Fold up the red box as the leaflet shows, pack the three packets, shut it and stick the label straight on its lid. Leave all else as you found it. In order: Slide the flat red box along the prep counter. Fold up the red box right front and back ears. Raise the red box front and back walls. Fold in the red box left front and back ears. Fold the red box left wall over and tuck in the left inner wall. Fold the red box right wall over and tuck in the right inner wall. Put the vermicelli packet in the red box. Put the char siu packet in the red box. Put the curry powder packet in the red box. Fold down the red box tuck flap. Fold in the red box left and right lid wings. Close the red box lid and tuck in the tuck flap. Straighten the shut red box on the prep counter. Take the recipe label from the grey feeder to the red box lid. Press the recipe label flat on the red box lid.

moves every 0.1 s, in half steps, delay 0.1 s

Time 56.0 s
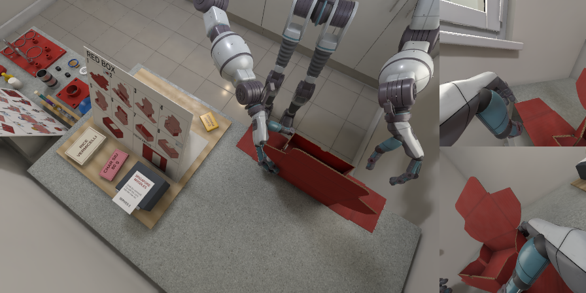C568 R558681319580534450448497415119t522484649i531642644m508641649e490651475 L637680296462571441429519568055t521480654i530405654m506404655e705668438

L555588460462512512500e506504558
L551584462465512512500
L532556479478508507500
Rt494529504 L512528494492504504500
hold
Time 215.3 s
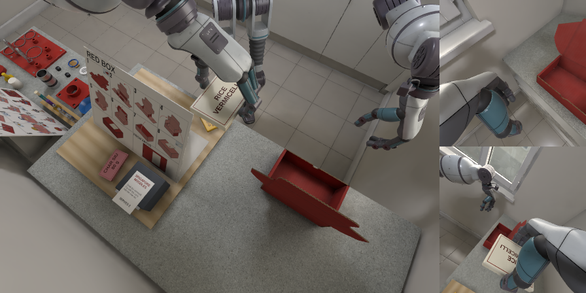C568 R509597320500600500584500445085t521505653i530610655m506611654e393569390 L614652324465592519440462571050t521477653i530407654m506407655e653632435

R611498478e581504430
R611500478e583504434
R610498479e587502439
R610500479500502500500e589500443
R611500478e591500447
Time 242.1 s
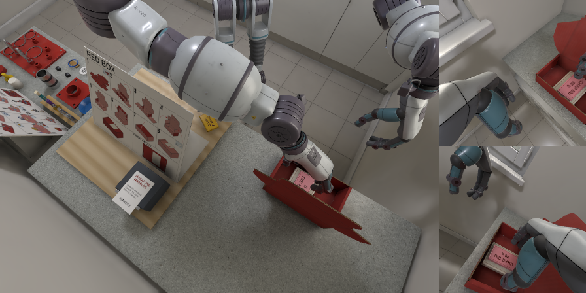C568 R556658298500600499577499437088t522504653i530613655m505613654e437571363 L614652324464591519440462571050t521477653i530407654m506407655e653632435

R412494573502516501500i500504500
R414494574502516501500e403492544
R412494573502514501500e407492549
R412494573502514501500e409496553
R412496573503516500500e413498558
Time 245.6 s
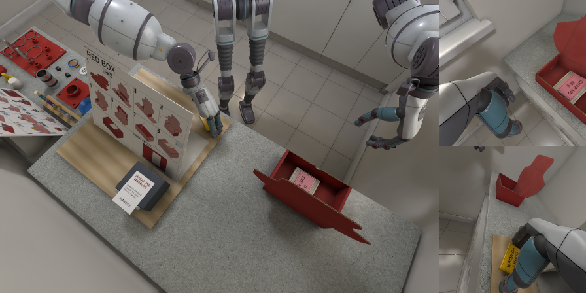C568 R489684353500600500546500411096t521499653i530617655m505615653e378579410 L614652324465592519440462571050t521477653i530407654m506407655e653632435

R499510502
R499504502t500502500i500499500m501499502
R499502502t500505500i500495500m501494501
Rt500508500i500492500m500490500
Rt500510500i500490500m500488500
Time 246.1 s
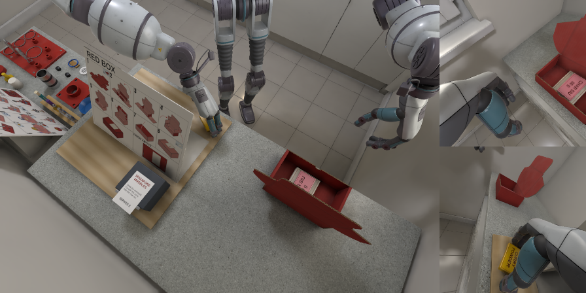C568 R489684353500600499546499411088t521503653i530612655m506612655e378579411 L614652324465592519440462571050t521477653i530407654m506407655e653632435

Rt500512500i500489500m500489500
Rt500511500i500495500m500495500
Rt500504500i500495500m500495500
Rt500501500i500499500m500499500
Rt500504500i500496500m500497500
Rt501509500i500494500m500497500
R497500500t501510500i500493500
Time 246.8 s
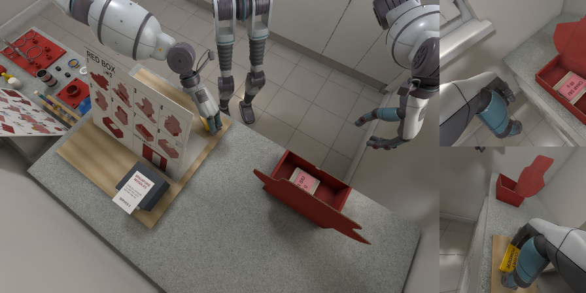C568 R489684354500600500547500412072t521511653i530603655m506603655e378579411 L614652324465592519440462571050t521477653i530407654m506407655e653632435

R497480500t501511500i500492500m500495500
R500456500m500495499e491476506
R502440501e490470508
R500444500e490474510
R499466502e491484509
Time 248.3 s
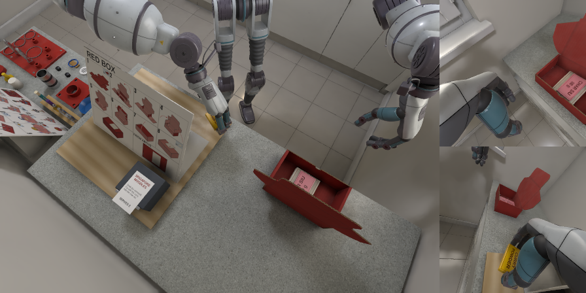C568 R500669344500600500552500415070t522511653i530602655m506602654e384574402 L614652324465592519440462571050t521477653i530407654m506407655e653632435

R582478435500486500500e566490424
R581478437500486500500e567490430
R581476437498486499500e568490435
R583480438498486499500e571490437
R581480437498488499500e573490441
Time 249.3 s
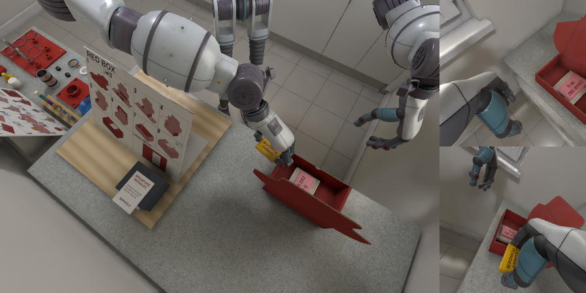C568 R543658311500600501572501431070t521511653i530602655m506602654e423568369 L614652324465592519440462571050t521477653i530407654m506407655e653632435

R580480439498488499500e585490462
R581482437498488499500
R581482437498488499500
R580492439498486499500
R574510444498488499500
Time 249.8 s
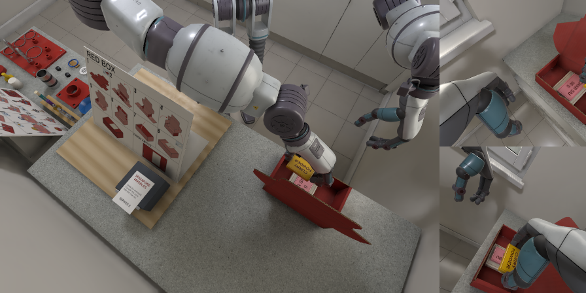C568 R565654294500600501580501440070t521511653i530602655m506602654e446567360 L614652324465592519440462571050t521477653i530407654m506407655e653632435

R548534463500492500500e565526487
R519548484e532526496
R500538497e507518500
hold
hold
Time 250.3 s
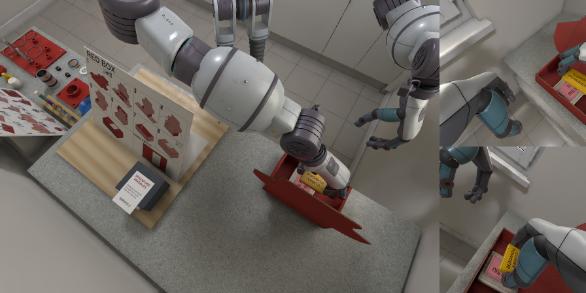C568 R571662289500600501582501443070t521511653i530602655m506602654e456573358 L614652324465592519440462571050t521477653i530407654m506407655e653632435

R499500502498500499500
hold
hold
hold
hold
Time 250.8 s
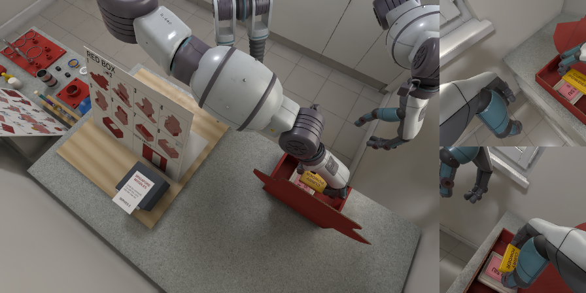C568 R571662289500600500582500443070t521511653i530602655m506602654e455573359 L614652324465592519440462571050t521477653i530407654m506407655e653632435

hold
R500500500
hold
hold
R488518496
R477536494
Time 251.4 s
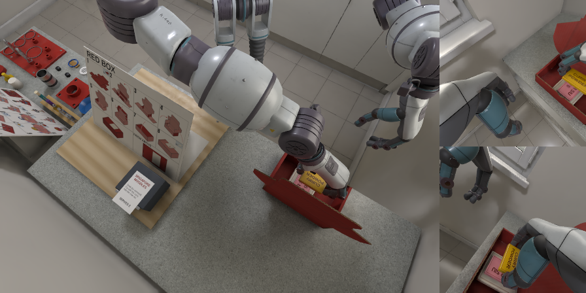C568 R570662289500600500582500443070t521511653i530602655m506602654e455573359 L614652324465592519440462571050t521477653i530407654m506407655e653632435

R477552494
R489554495
R498546496e513522502
R501540498
R501524498
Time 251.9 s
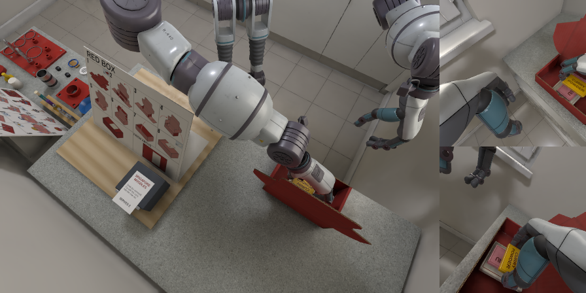C568 R567675288500600500582500443070t521511653i530602655m506602654e456580360 L614652324465592519440462571050t521477653i530407654m506407655e653632435

R500522503t500508500i500495499m500497500
Rt500503500i500498500m500499500
Rt500499500i500501500m500501500
R498498499
Rt500499500i500501500m500501500
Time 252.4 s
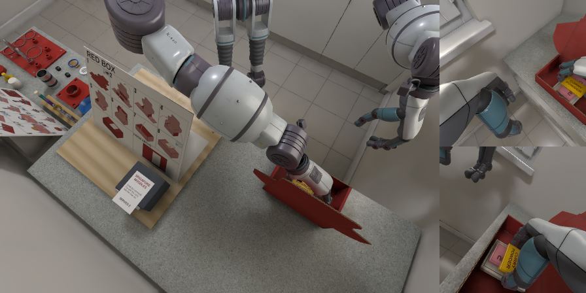C568 R567677288500600500582500443073t521509653i530603655m506603655e456582360 L614652324465592519440462571050t521477653i530407654m506407655e653632435

Rt500499500i500501500m500501500
Rt500497500i500503500m500503500
Rt500494500i500507500m500507500
Rt500492500i500510500m500510500
hold
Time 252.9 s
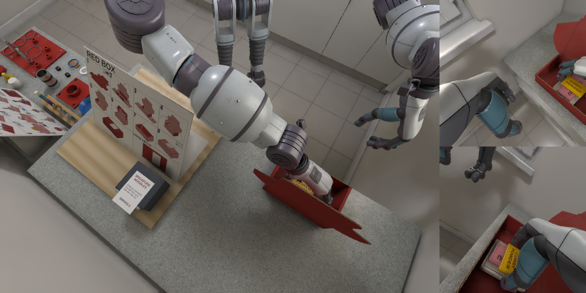C568 R567677288500600500582500443086t521504653i530611655m506610655e456582360 L614652324465592519440462571050t521477653i530407654m506407655e653632435

Rt500497500
hold
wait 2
R500472500t500501500
R499442502
R493412507498504499500e468444497
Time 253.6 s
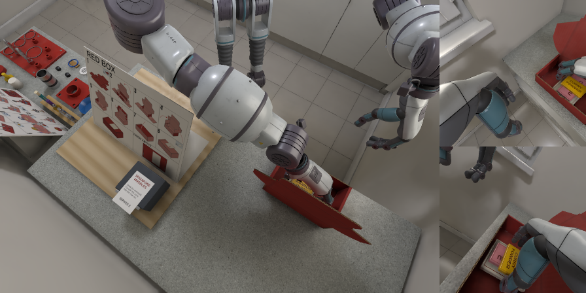C568 R567674288500600500582500443093t521501653i530614655m506614654e454579360 L614652324465592519440462571050t521477653i530407654m506407655e653632435

R479408522497506498500e447438502
R456418542493512493500e414446515
R435438562490518490500
R423454575488522486500
R420464578488522486500
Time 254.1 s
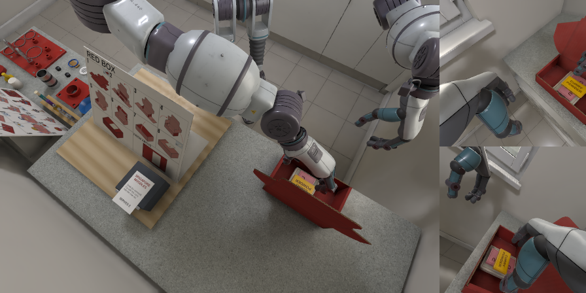C568 R557653298505600493575491435093t521501653i530614655m506614654e431568365 L614652324464592519440462571050t521477653i530407654m506407655e653632435

R420468578488524486500
R422466580488524486500
R422466580486524485500e395530573
R423468578486522488500
R434474566488518489500
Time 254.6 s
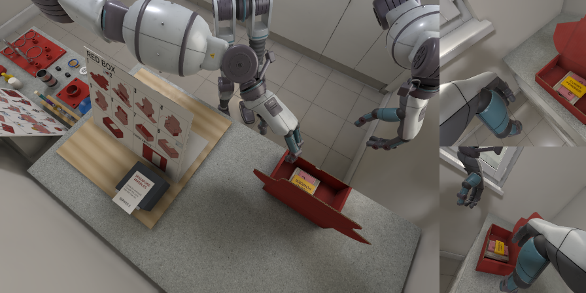C568 R537644318515596477557473423093t521501653i530614655m506614654e402576383 L614652324464592519440462571050t521477653i530407654m506407655e653632435

R450482550491514491500
R472492526495510497500
R490500508
R501504498502500501500
hold
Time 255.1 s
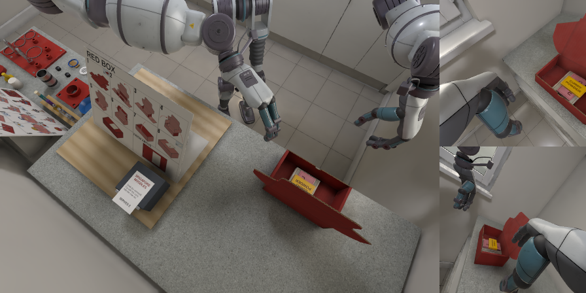C568 R528640326518594470548465420093t521501653i530614655m506614654e394579391 L614652324465592519440462571050t521477653i530407654m506407655e653632435

hold
hold
Le477520498
R500500500 Le452540495
Le437550495
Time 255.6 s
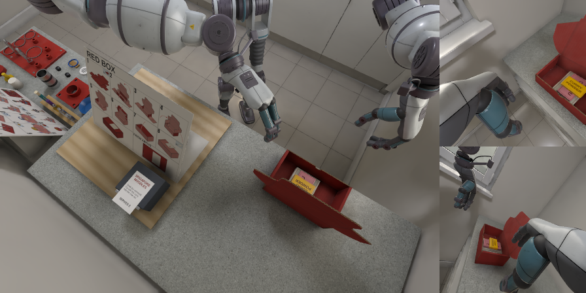C568 R528640326518594471549466420093t521501653i530614655m506614654e394579391 L614652324464592519440462571050t521477653i530407654m506407655e648636435

L498500499e434546493
Le433542492
Le431538490
Le429536489
Le428532488
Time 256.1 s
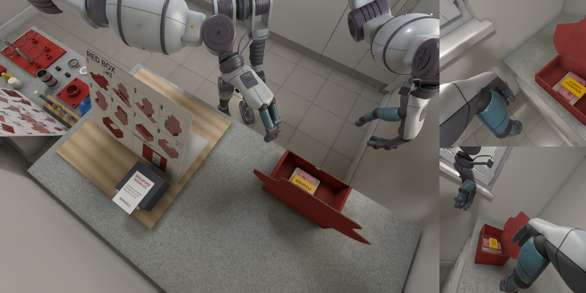C568 R528640326518594471549466420093t521501653i530614655m506614654e395579391 L614652324464591519440462571050t521477653i530407654m506407655e631647432

Le428528488
Le427524485
L500500500e433518487
Le459510493
hold
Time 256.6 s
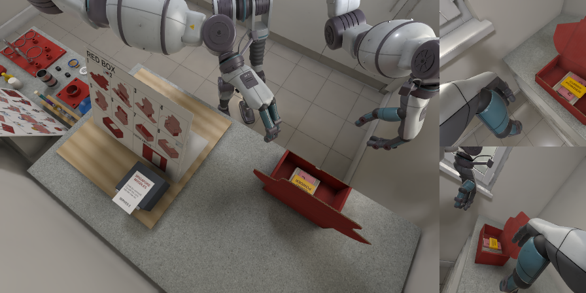C568 R528640326518594471549466420093t521501653i530614655m506614654e395579391 L614652324464591519440462571050t521477653i530407654m506407655e614652430

hold
hold
hold
hold
Re499516504
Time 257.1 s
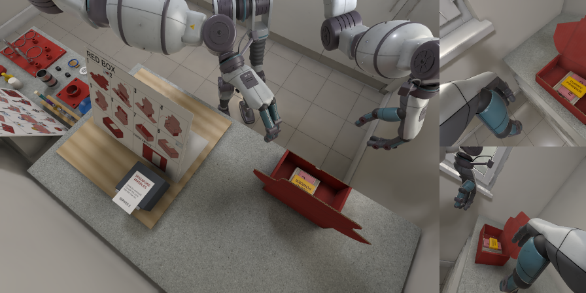C568 R528640326518594471549466420093t521501653i530614655m506614654e395579391 L614652324465592519440462571050t521477653i530407654m506407655e614652429

Re498536510
Re497546515
Re498548516
Re500548517
Re502550518
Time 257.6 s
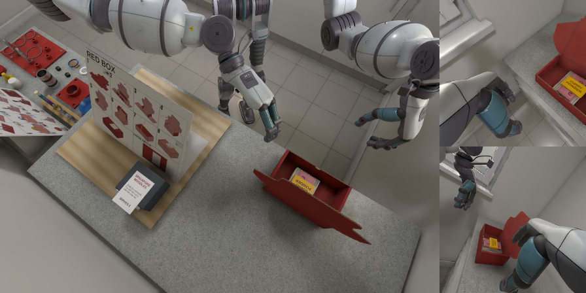C568 R528640326518594471549466420093t521501653i530614655m506614654e394589394 L614652324465592519440462571050t521477653i530407654m506407655e614652429

Re503550520
Re505550518
Re506552519
Re508554520
Re509552521
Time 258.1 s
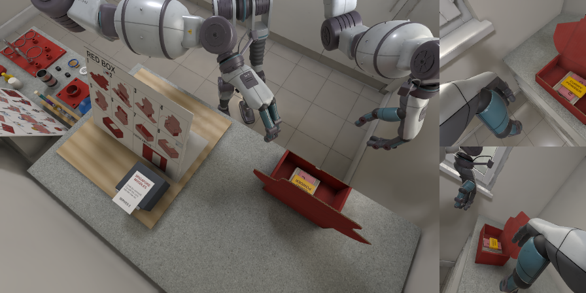C568 R529640326518594471549466419093t521501653i530614655m506614654e395603399 L614652324464591519440462571050t521477653i530407654m506407655e614652429

Re512554521
Re514556522
Re516556523
R500500500e520556524
Re522558525
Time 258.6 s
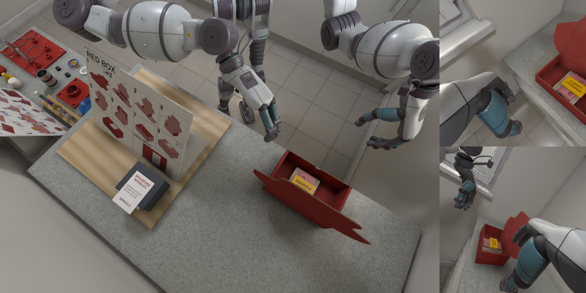C568 R529640326518594471549466420093t521501653i530614655m506614654e399617405 L614652324465592519440462571050t521477653i530407654m506407655e614652429

Re526562526
Re529562525
Re532560527
R500500500e536562528
Re540562530
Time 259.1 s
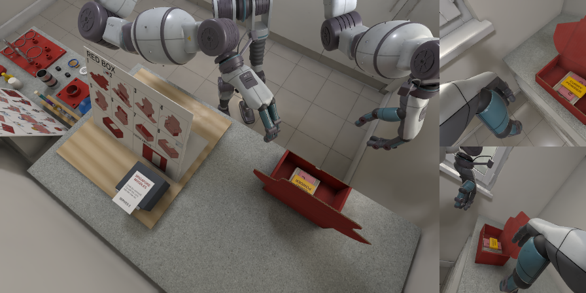C568 R529640326518594471549466420093t521501653i530614655m506614654e407632412 L614652324465592519440462571050t521477653i530407654m506407655e614652429

Re544562531
Re545558529
Re532538520
R498502499 L500502500
hold
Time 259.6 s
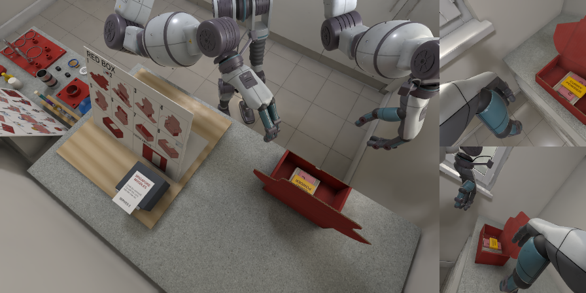C568 R529640327518594471549466420093t521501653i530614655m506614654e415644418 L614652324464591519440462571050t521477653i530407654m506407655e614652429

hold
hold
hold
B500501499
B500504496
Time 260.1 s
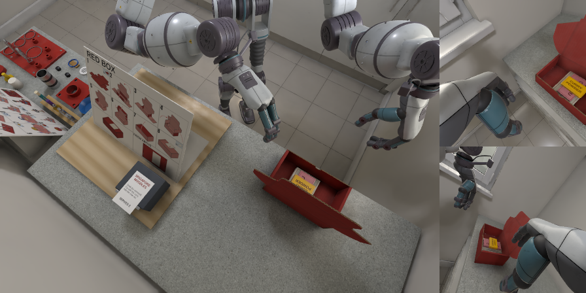C568 R528640326518594471549466420093t521501653i530614655m506614654e415644418 L614652324465592519440462571050t521477653i530407654m506407655e614652429

B501507493
B501511490
B501514486
B502518483
R502500501 B502521480
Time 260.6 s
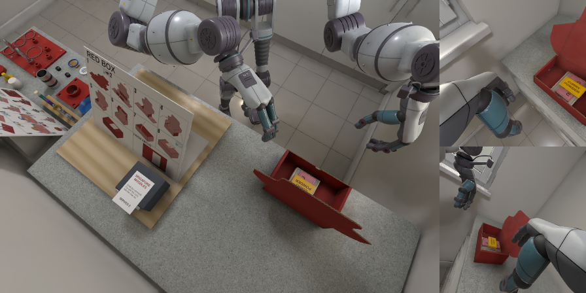C568 R528640327517594470545466418093t521501653i530614655m506614654e418644423 L613652321466592521443462573050t521477653i530407654m506407655e618652426

B502523477
B503526474
B503529472
B503531470
B504533467
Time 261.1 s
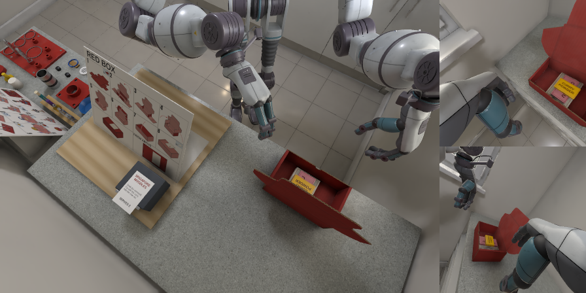C568 R526640329514594469537466414093t521501653i530614655m506614654e427644435 L611652314468592524451462578050t521477653i530407654m506407655e626652419

B504535465
B504537464
B504538463
B505539461
B505540461
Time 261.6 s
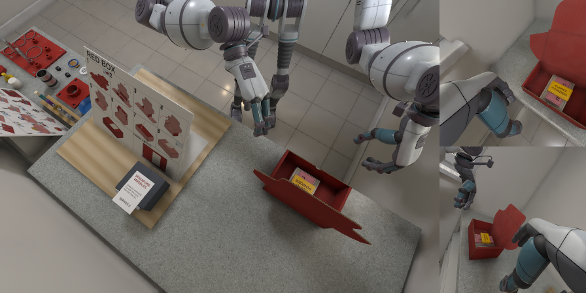C568 R525640331509594467525466410093t521501653i530614655m506614654e441644450 L607652306471592528461462584050t521477653i530407654m506407655e635652407

B505540460
B504540460
B504540460
B505540461
B505539462
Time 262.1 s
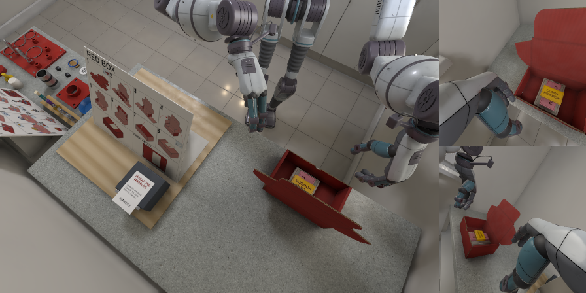C568 R524640335505594466512466407093t521501653i530614655m506614654e457644464 L601652297476592532474462589050t521477653i530407654m506407655e644652394

B504538463
B504537464
B504535466
B504533468
B503531470
